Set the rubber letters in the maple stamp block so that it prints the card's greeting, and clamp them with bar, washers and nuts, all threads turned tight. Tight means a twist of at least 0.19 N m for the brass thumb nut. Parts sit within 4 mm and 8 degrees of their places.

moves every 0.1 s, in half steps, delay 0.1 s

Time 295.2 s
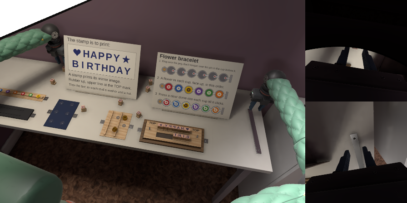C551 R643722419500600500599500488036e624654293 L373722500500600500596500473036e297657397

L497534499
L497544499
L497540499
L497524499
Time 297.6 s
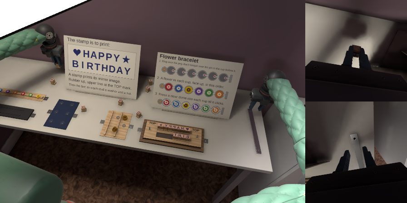C551 R643722419500600500599500488036e624654293 L367717488500600501598501480017e284656387

L507498374497472499500e453498453
L535498379498468501500
L557500383498464501500
L582496398499462498500
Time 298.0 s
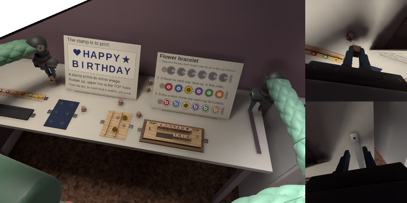C551 R643722418500600500599500488036e624655293 L371717461499600501600500501017e275656378

L590500409499462498500
L603500415497460499500e539492541
L606498423497462499500
L613498429500462500500
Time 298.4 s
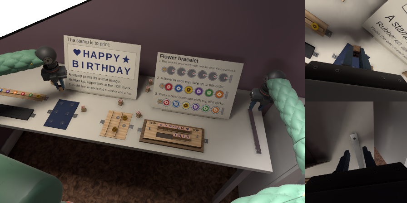C551 R643722419500600500599500488036e624654293 L394717440500600500594500533017e281654383

L614500433500460500500
L617498436499460498500e580496569
L615498441499462498500e591492569
L616498445499462498500e597494569
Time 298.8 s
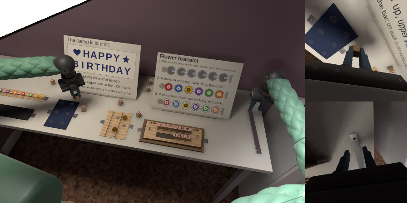C551 R643722419500600500599500488036e624654293 L416717428500600500583500556017e297653397

L614500446500462500500e603502567
L619496446500460500500e616498566
L616498449499460498500e615498558
L619498448501460497500
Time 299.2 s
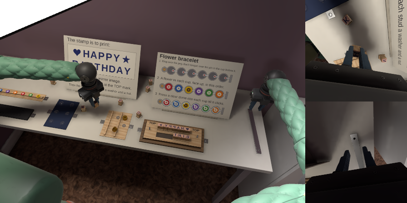C551 R643722419500600500599500488036e624654293 L442717417499600500563501578017e320651410

L619498448501462497500
L619496448499462498500
L618498450500464500500e637500537
L616498451500470500500e636498529
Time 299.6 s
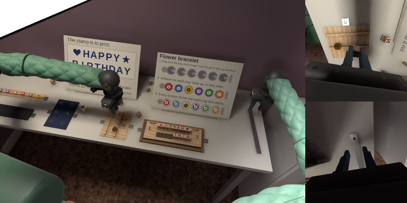C551 R643722419500600500599500488036e624654293 L468717406499600500538500592017e347651419

L616496451501476497500e635504521
L618498451501480497500e635506515
L618496451499484498500
L616498451500490500500
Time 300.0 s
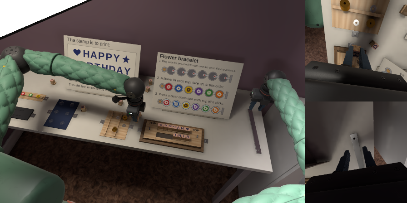C551 R643722419500600500599500488036e624654293 L498718394499600500520500598017e375650422

L616498451
L610498451501498497500
L597496456
L573498467
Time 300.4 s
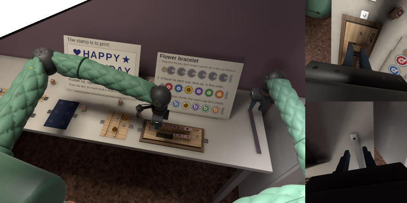C551 R643722419500600500599500488036e624654293 L520718385499600500518500598017e402651419

L547506478
L522522490
L505534496
L497534499500500500500
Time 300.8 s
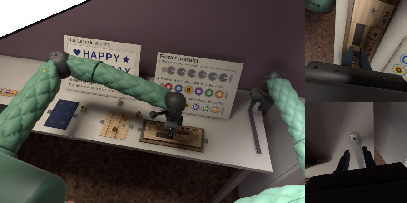C551 R643722419500600500599500488036e624654293 L529723381500600500518500598017e409654418

L497524499
L497510499
hold
hold
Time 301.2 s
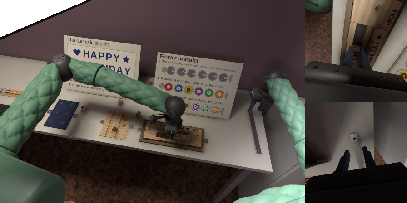C551 R643722418500600500599500488036e624654292 L529726381500600500518500598017e409656418

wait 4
L497496499
hold
hold
hold
L503498497
L506500498
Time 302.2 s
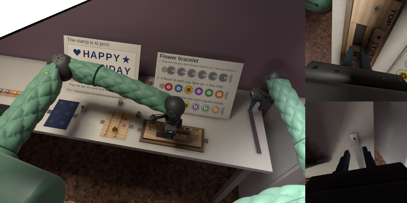C551 R643722419500600500599500488036e624654293 L529726381500600500518500598017e409656418

L504506499
L501508497
L501506497
L501504497
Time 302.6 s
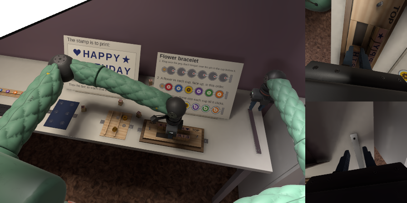C551 R643722419500600500599500488036e624654293 L530728381500600500518500598017e411657418

Le512504498
Re495506521
hold
hold
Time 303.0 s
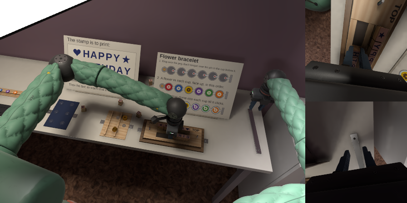C551 R643722419500600500599500488036e624654293 L531729381500600500518500598017e411657418

L500498500
L497498499
hold
hold
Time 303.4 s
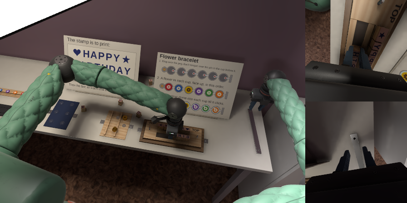C551 R643722419500600500599500488036e624654293 L531729381500600500518500598017e411657418

hold
L497498499500500500519
hold
hold
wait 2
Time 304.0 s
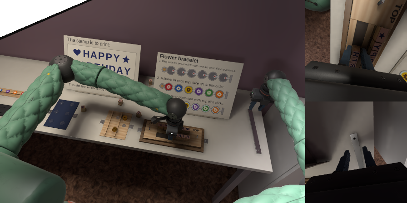C551 R643722419500600500599500488036e624654293 L531729381500600500518500598036e411657418

hold
L499492498
L499478496
L495464498
L492460503502502499500
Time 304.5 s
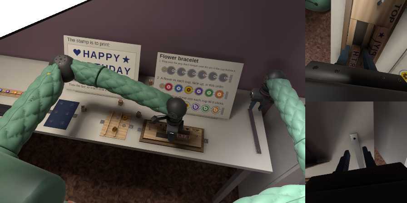C551 R643722419500600500599500488036e624654293 L530725381500600500518500598036e410655418

L483464512502504499500
L463478528500510500500
L442492545498518501500
L419498564500526500500
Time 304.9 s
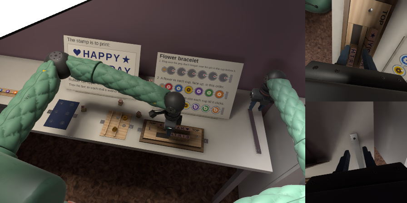C551 R643722419500600500599500488036e624654293 L523721387500600500525500597036e402653420

L405498577500530500500
L398496582500534500500
L401496579500536500500
L412496573500530500500
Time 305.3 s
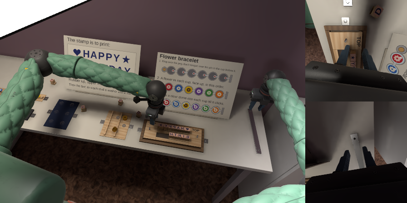C551 R643722419500600500599500488036e624654292 L503721404500600500549499587036e378654422

L426498561500522500500e434506499
L447500543501516502500e459500498
L468502524501510502500
L486502507
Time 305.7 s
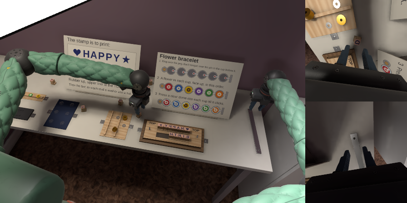C551 R643722418500600500599500488036e624654292 L491721414500600500560500580036e365653422

hold
hold
L497506499
L497516499
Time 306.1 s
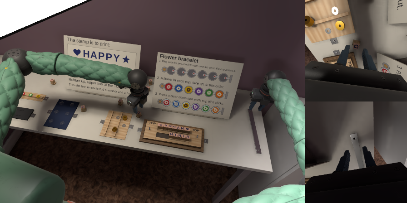C551 R643722419500600500599500488036e624654293 L490721415500600500560500580036e365654422

L497532499
L498542501
L498538501499498498500
L497526499
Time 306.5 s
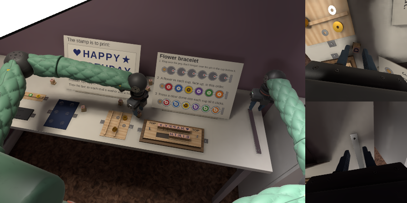C551 R643722419500600500599500488036e624654293 L490730415500600500559500581036e365659422

L497510497
hold
hold
L497496499500500500464
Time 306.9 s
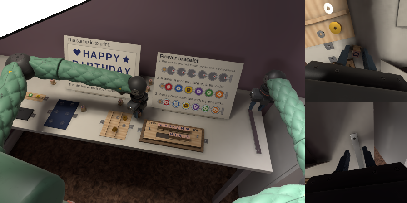C551 R643722419500600500599500488036e624654292 L490732415500600500559500581036e365660422

hold
hold
hold
hold
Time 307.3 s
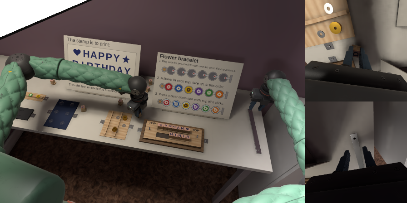C551 R643722419500600500599500488036e624654293 L490732415500600500559500581017e365660422

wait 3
L499484498
L499466498
L499442498
L501430496
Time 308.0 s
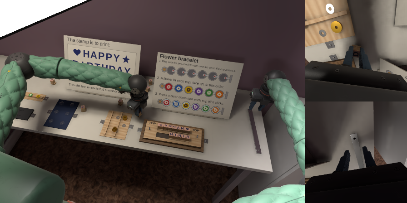C551 R643722419500600500599500488036e624654292 L490727415500600500559500581017e365656422

L513440484500494500500
L529462468500488500500
L553482447500480500500e567490503
L571494432500474500500
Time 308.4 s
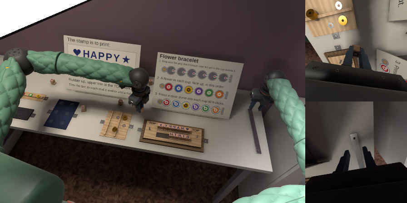C551 R643722418500600500599500488036e624654292 L495717410500600500554500584017e372651422

L584498420500468500500
L586498415500464500500
L579496418499468498500
L571496425499472498500
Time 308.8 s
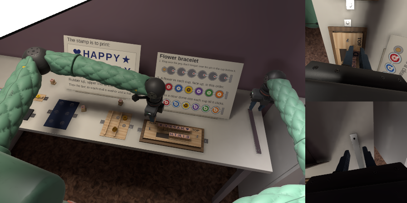C551 R643722419500600500599500488036e624654293 L514717393499600500531500595017e393651421

L552502445499480498500
L534508464502488499500
L515522482502494499500
L504534492
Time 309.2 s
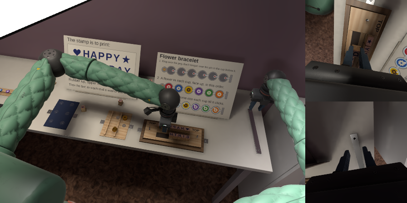C551 R643722419500600500599500488036e624654293 L524720382500600501518499598017e404652419

L497532499
L497522499
L497510499
L499502498
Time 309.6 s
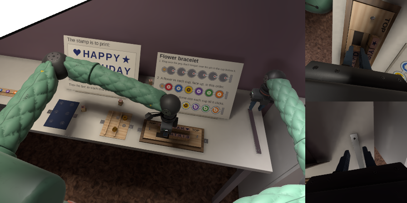C551 R643722419500600500599500488036e624654293 L524725382500600500518500598017e405655419

hold
hold
L501500497500498500500
L504504494
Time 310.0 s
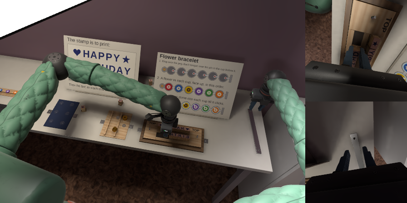C551 R643722419500600500599500488036e624654293 L525726382500600500518500598017e405655419

L504508494
L501508497
L499506498
L499504496
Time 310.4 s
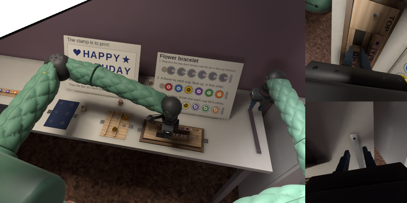C551 R643722419500600500599500488036e624654293 L526728382500600500517500598017e406657419

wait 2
L499498498
hold
L499498498498500501519
hold
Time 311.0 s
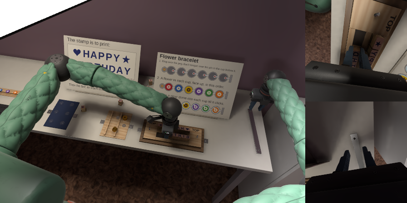C551 R643722419500600500599500488036e624654293 L526728382499600501517500598017e407657419

hold
hold
L497494499
L496482499
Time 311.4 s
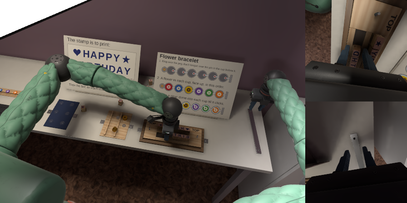C551 R643722419500600500599500488036e624654293 L526728381499600500517500598036e407657419

L496464499502500499500
L492438503
L486416507e491458499
L466406519e469456503
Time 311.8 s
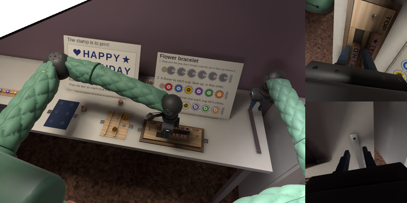C551 R643722419500600500599500488036e624654293 L525719382499600501517499598036e404650419

L446404533e443456506
L428406554498500501500
L424408570
L430418583496500501500
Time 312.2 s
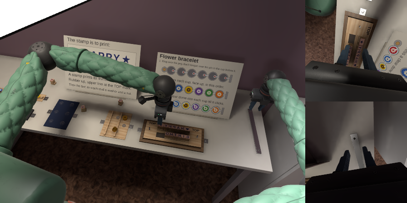C551 R643722419500600500599500488036e624654293 L511696394500600500517500598036e387640420

L439434590
L454462596496500501500
L465482602
L476494609496500501500
